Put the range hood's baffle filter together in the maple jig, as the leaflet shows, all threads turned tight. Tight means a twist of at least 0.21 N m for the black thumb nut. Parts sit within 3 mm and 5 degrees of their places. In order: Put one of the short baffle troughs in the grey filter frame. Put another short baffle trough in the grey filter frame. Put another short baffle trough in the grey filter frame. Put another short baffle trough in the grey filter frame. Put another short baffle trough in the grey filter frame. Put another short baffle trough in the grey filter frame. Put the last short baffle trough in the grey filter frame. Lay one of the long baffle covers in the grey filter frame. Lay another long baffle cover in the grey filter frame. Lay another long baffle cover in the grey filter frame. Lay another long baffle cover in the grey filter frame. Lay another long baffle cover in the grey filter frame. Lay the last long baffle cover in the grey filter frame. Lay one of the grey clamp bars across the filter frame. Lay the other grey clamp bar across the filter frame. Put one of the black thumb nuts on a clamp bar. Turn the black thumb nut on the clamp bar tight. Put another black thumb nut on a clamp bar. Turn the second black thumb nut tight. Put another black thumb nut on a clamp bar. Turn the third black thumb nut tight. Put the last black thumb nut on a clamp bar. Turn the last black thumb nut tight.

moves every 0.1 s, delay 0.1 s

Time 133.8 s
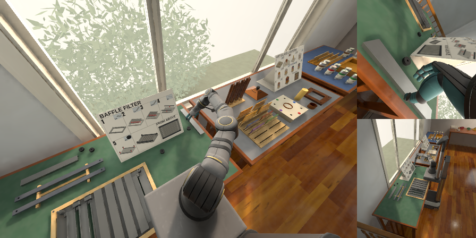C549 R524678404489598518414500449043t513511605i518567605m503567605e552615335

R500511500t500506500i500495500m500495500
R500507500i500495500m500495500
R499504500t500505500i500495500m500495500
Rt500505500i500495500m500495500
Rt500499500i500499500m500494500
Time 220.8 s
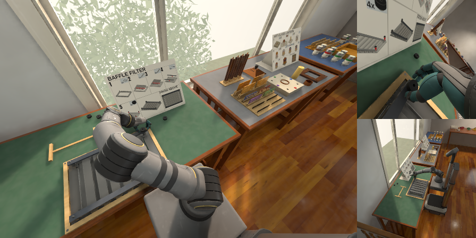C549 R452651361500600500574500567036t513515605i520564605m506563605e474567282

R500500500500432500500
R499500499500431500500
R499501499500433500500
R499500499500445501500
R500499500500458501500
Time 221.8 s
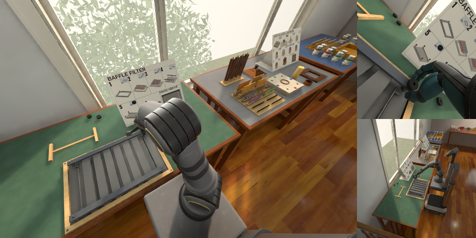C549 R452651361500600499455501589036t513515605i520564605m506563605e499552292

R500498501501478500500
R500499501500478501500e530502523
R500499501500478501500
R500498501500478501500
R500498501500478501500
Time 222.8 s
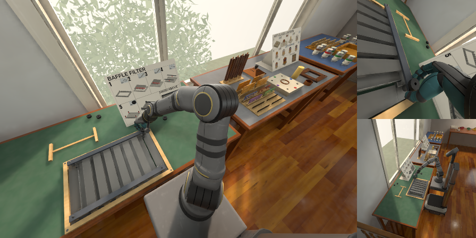C549 R452652361501600499406502534036t513515605i520564605m506563605e525558314

R502498502500431502500
R502500502500434501500
R502501501500441500500
R502501500500452500500t500506500i500495500m500495500
R502501499500465500500
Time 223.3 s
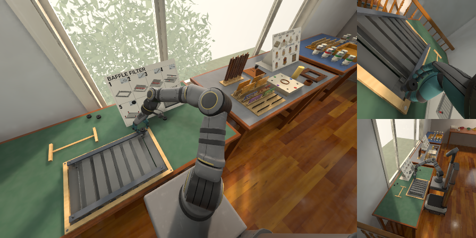C549 R451651361500600500415500447036t513515605i520564605m506563605e530577332

R501500499500477500500i500495500m500495500
Rt500505500i500495500m500494500
Rt500505500i500495500m500499500
Ri500499500
Rt500503499i500498499m500497499
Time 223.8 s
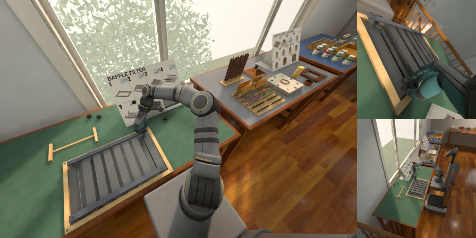C549 R452651361500600500437500422023t513522605i520557606m506558606e525583336

Rt500505498i499496499m500495498
Rt500504499i499496499m500496499
R501500501500503500500t500504499
R501499501500511500500i500497499
R501499501500521500500
R501499500500533500500t500505499
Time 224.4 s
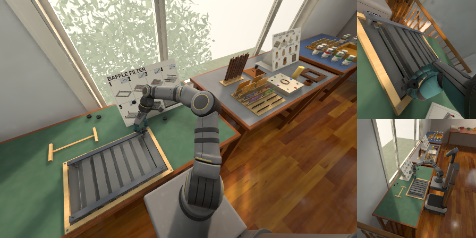C549 R452651361500600500430500428022t512523604i520557605m506557606e526581335

R500499500500545500500t501505499m500496499
R500499500500556500500t502506498i499496499
R501499501500563500500t502505499i499497500
R501500500499566500500t502504499i499498500m499498499
R501500500500566500500t502506499
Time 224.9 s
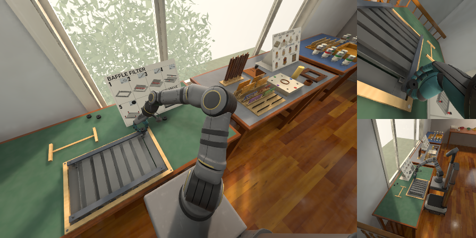C549 R451651361501600500400501493021t512522604i520556605m506556605e531567323

R501501500500564500500
R502501501501560500500t502508498i500497499m500497499
R501499501501548501500i500496499
R501498501501536501500t502506499
R500498501501528501500i499495499m500496499
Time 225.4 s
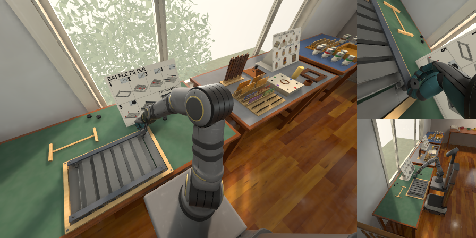C549 R452651361501600499420501559020t512523604i520557605m505556605e518554308

R500498501501523501500
R500498501501522500500
R500498501500521500500e472498475
R500498501500523500500
R501499501500525500500
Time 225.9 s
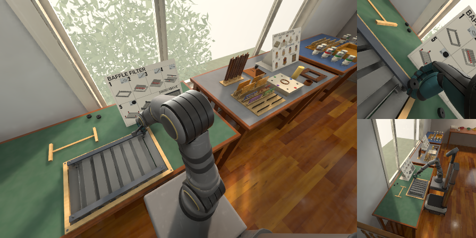C549 R452651361500600499442501582021t513523604i520557605m505556605e505551296

R501498501501526500500e469505473
R501498502501527500500
R501498502501528499500
R500498502501537499500
R500498502501549499500t501504499i499496499m500498499e459520474
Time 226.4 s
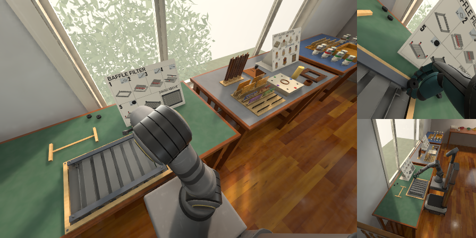C549 R452651361500600499475501597021t513523604i520557605m505556605e494553287

R500498502501559499500m500499500
R500498501502565500500t501506499
R500499501501562500500m500498500
R499499500501556500500t503509498m500498499
R500500500500543500500i500498500
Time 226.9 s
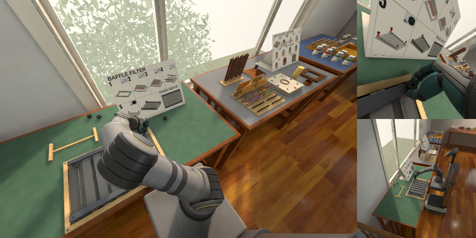C549 R452651361500600500557500582022t510520605i519555605m505554605e475565280

R500500500500531500500t505510498
R500500501499518500500t506509498
hold
hold
Rm500497499
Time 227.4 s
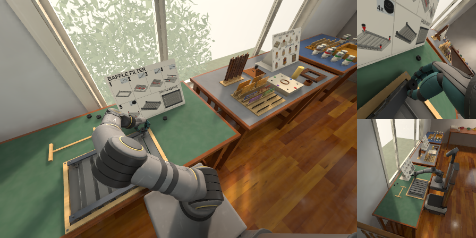C549 R452651361500600500577500564022t512521605i520556606m505555605e470570282

hold
hold
R501500501500511500500
R500500501500521500500
R500500501500525500500
R500500501500522500500t502506499m500497499
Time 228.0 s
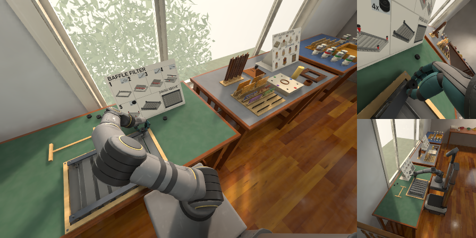C549 R452651361500600500583500556021t513521604i520556606m505555605e469572283

R501500500500516500500t501502500i500499500m500499500
R501500500500511500500t500499500i500501500m500499500
Rt501499500i500502500m500501500
Rt501498500i500502500m500502500
Rt501497500i500503500m500503500
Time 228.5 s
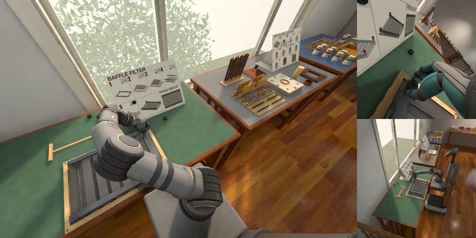C549 R452651361500600500593500537024t513520605i520557606m505556605e467576286

Rt500495500i500507500m500506500
hold
Ri500504500m500504500
hold
R501500501499498500500
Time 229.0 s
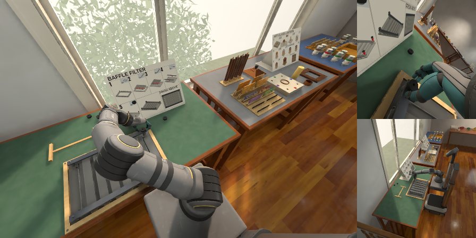C549 R452651361500600500593500536036t513515605i520564606m505563605e467576286

R500500501499496500500
R500500501500488500500
R500500501500479500500
R501499501500465500500
R501499501500453500500
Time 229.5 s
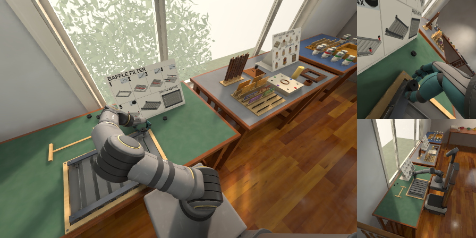C549 R452651361500600500587500549036t513515605i520564606m505563605e468574285

R501499500500444500500
R500500499500440500500
R500501499500439500500
R499501499500439501500
R499500499500445501500
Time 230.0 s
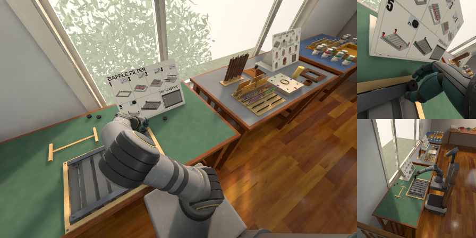C549 R452651361501600500521500598036t513515605i520564606m505563605e482560280

R499500499500452501500t500503500i500496500m500497500
R500499500500464501500t500506500i500494500m500495500
R500499500500475501500i500494500m500495500
R500498501500486500500t500505500i500493500m500494500
R500499501500493500500t500504500i500493500m500494500
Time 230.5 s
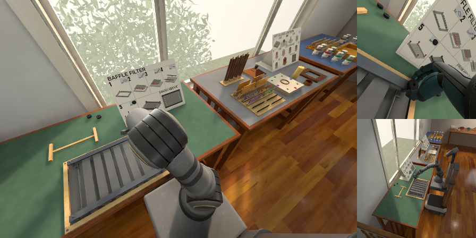C549 R451651361500600500474500597026t513520605i520558606m505559605e492554285

Rt500502500i500493500m500494500
Ri499497499m500499499
Rt500508498i499495498m500498498
Rt501513496i499493497m500496497
Rt501518495i499491497m500493497
Rt503527490i498485495m499488495
R500499500500502500500t504534485i497481493m499485494
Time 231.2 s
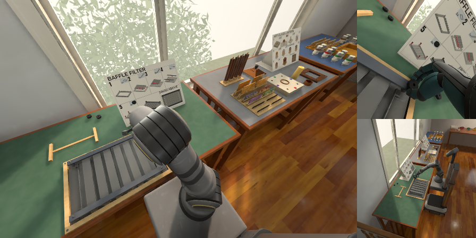C549 R451651361500600500470500596020t513522604i521554606m506554604e494553287

R500499500500511500500t504534484m499485493
R500499500500522500500t504534484i496480492m499485493
R499499500500531500500t505534484
R499499500501534500500i494481492
R499499500501527500500
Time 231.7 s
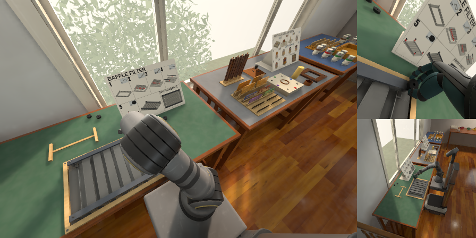C549 R451651361500600499493501600016t509524604i524552605m504553604e489555283

R499499500t510534484m501484493
hold
hold
Rt512534484i496481492
hold
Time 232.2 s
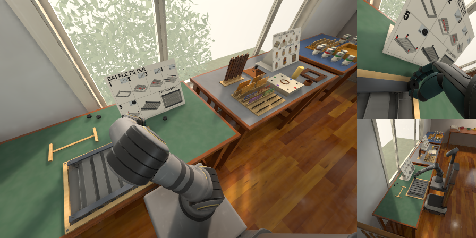C549 R451651361500600500512500599017t508524604i523552605m506554605e483558280

R499499500500502500500
R499499500500511500500t513534483m498483492
R499499501500522500500
R499499501500531500500i493481492
R499499501500535500500
R499499501500527500500t514534483i494480491
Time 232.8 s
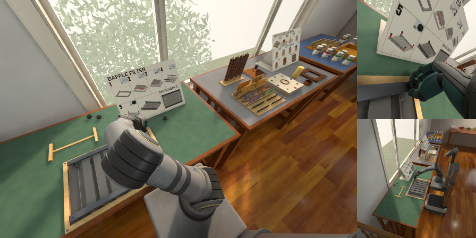C549 R451651361500600500529500596017t509524604i523552605m504554605e480561279

hold
R499499501500508501500
Rt513534483i489478490m501488494
Ri488477489
hold
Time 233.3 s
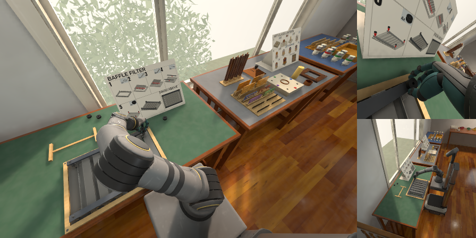C549 R451651361500600500551500586014t511524604i526552605m504551604e475565279

Ri494476489
R498499502500508500500
R497499503500516500500
R497499503500524500500t514534482i493475488
R496499504500526500500
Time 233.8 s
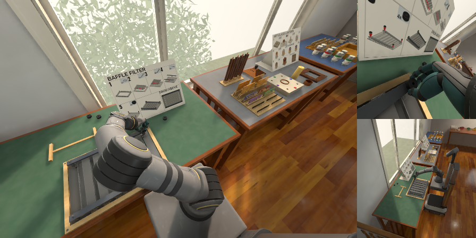C549 R451651361500600500559500581015t510524604i524554606m505551604e474566279

R496499504500521500500
R497499504
Rt517535482
hold
hold
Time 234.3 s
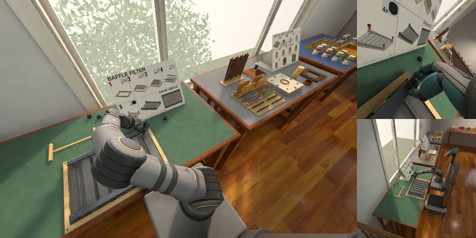C549 R451651361501600500575499566016t508524604i522554606m504552604e470571282

R498499503500501501500
Rt519535481
hold
Rt514530487i495479491m500489495
Rt506512497i498492497m500496498
Rt499500500i501500500m500501500
R498499503t500499500i501501500
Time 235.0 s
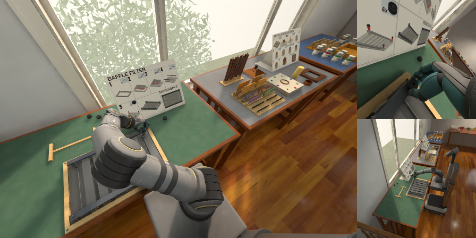C549 R451651361500600500575500566017t508524604i521555606m504552605e470571281

Rt501498500i500502500m501501500
Rt502498500i499502500m501502500
Rt502495500i500505500m501505500
Rt504490500i499509499m501511500
Rt504492500i499507499m501511499
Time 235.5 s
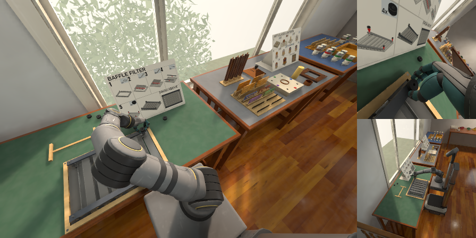C549 R450651361500600500576500566028t509519604i522560606m504559605e470571282

R501500501t503496501m501507500
Rt502500500i499501500m501500500
R501498501t501501500
R501494501m500498500
R501487501
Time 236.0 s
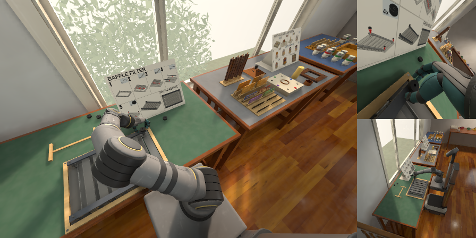C549 R450651362500600500575500566039t512514604i520565605m506565605e470571282

R502480502t500499500m500501500
R512481511
R525486524
R539492538
R549497548
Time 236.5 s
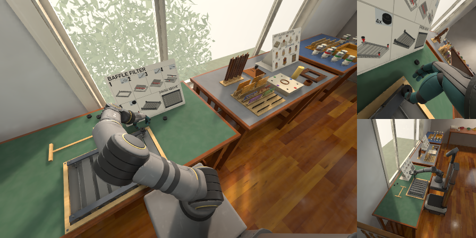C549 R454645366500600500575500566040t512513604i520565605m506566605e473568284

R555500552
R556502553
R550508546500500500500
R540514538
R527519525
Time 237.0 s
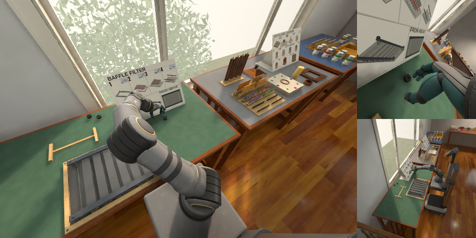C549 R474646385500600500575500566040t512513604i520565605m506566605e475569297

R515519514
R507515506
hold
hold
hold
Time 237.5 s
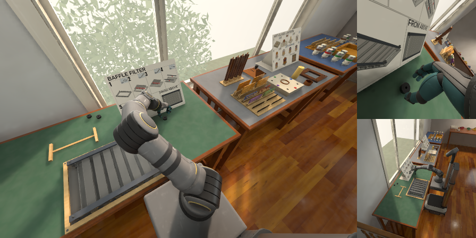C549 R480652390500600500575500566040t512513604i520565605m506566605e475571301

R500500500
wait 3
R500504501
R500508501
R501514501
R501516500
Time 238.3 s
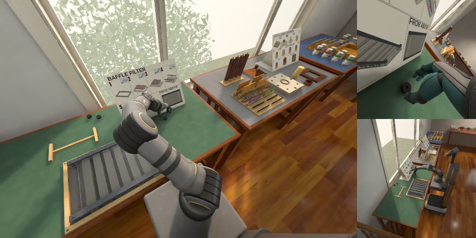C549 R479653390500600500575500566040t512513604i520565605m506566605e474572301

R501517500
R501515500t500503500i500497500m500498500
R501511500t500505500i500495500m500495500
R500508500i500495500
Rt500504500i500495500m500495500
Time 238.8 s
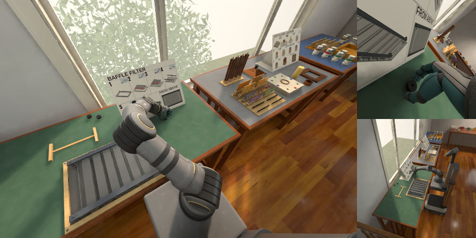C549 R480659390500600500576500566035t512515604i520563605m506564605e473575302

R500502501t500503500i500496500m500495500
Rt500503500
Rt500503500m500499500
Rt501513497i499493498m499495498
Rt500501500i500499500m500499500
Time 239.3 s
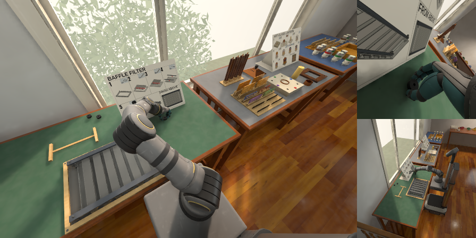C549 R479660390500600500576500566024t513520604i520557605m506558605e472575303

R500498500t501506499i499496499m500496499
R500491500t501513497i499493498m500493498
R500480499t501509498i499495499m500496499
R498467497500499500500t500506498i500497499m500498499
R493458493500495500500t500503499i500498500m500499500
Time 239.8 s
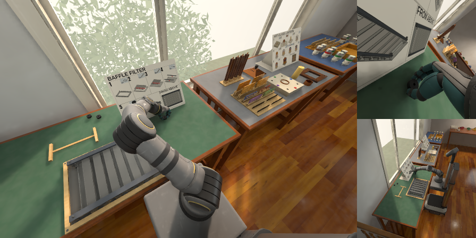C549 R479657390500600500575500566021t513522604i520556605m505556605e474573301

R477458483500484500500t500502500i500499500m500499500
R461464471500473500500t500502500m500499500
R446476460500463500500m500499500
R439488453500457500500t500504500i500497500m500498500
R436496449500454500500t500503500
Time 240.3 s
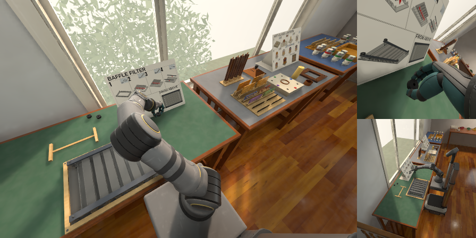C549 R469643382500600500558500582023t513521604i520556605m505556605e479564291

R436499447500452500500t500502500i500498500
R437500444499451500500m500499499
R439500442499451500500t500502499
R442500439499451500500t500501500
R445499437500450500500
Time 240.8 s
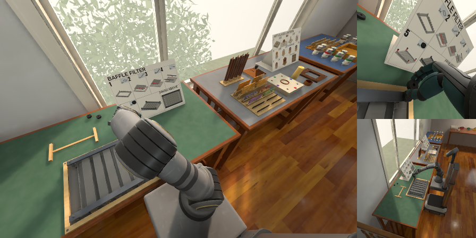C549 R442642359500600500490500600023t512521605i520556606m505556605e490555280

R448499434500450500500m500500501
R452499432500449500500
R456499429499449501500
R460499427499449501500i500500499m500499499
R465499425499450501500
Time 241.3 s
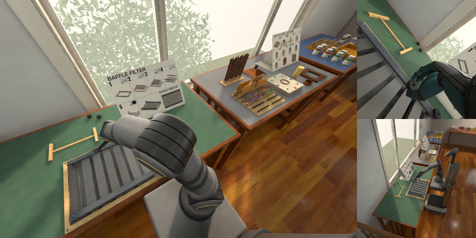C549 R423643335501600501434500575023t512520605i520556606m505556606e496552281

R469499423499450501500
R473498421499451501500
R476498420499451501500
R479498418499451500500
R481498418499452500500
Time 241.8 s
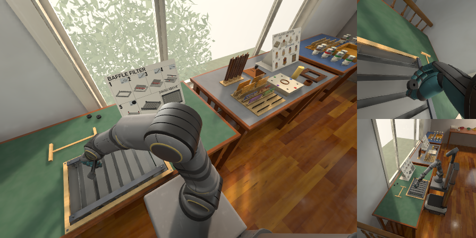C549 R410643301501600501401501510023t512520605i520556605m505556605e499551288

R483498420498453500500
R486498424498456501500
R489499433498461500500
R491499444498468500500
R494503460498477500500
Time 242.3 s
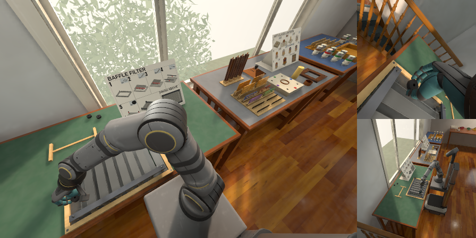C549 R404643274500600502410501456023t512520605i520556605m505556605e493555293

R497506476498486500500
R499506489
hold
hold
hold
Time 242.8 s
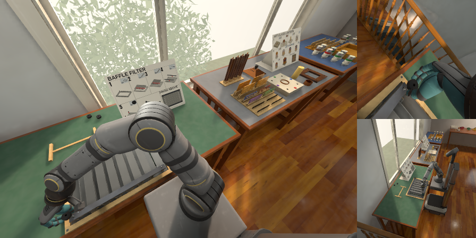C549 R403644263500600500422500438023t512520605i520556605m505556605e488558295

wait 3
R502503501
R502506502500500501500
R502509502
R502510502
R501509501
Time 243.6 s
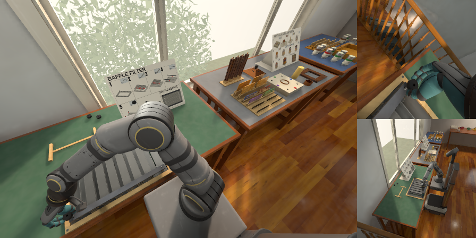C549 R403646263500600500422500438023t512520605i520556605m505556605e487559296

R501507501
R500506501
R501505501
R500505501
R501504501
